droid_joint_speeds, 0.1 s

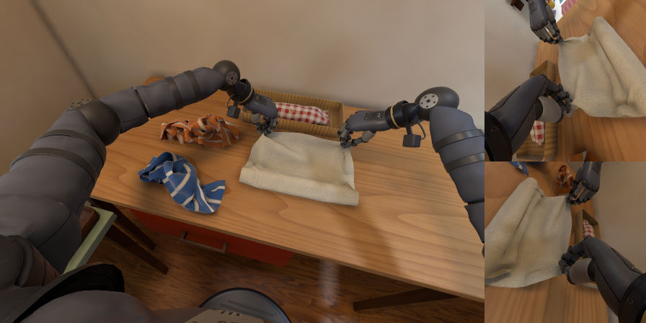R joints 55 33 -41 74 80 -77 -54, 630 -185 933, 11 -1 -99, 25 97 2, 0, tips 16 50 120, 22 56 125, 4 55 124, -13 52 122, -27 54 109. L joints 74 32 -78 77 94 -55 -39, 625 83 933, 11 1 -99, -27 96 -2, 0, tips 16 -45 122, 23 -56 125, 4 -55 124, -13 -52 122, -28 -54 110. Torso joints 704. Base. Head 15 52. Camera 123 19 1408, 60 16 -79, 26 -97 0

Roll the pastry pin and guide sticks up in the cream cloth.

[-0.11, 0.18, 0.08, 0.45, 0.00, 0.02, 0.20, 1.00, 0.000, 0.000, 0.000, 0.000, 0.000, 0.000, 0.000, 0.000, 0.000, 0.000, 0.000, 0.000, 0.000, 0.000, 0.000, 0.03, 0.22, 0.02, 0.45, -0.16, 0.07, 0.26, 1.00, 0.000, 0.000, 0.000, 0.000, 0.000, 0.000, 0.000, 0.000, 0.000, 0.000, 0.000, 0.000, 0.000, 0.000, 0.000, 0.000, 0.000, 0.000, 0.00, 0.00, 0.00]
